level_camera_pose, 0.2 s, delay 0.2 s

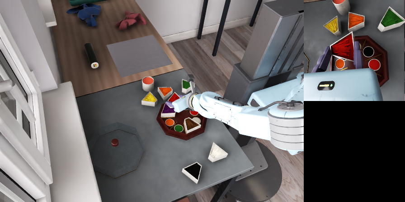R 128 775 680, -46 57 68, 83 0 56, 57. Base. Camera 865, 0 76 65, 100 -1 0
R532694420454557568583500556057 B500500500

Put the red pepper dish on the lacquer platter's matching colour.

R552696418461557572588501548050
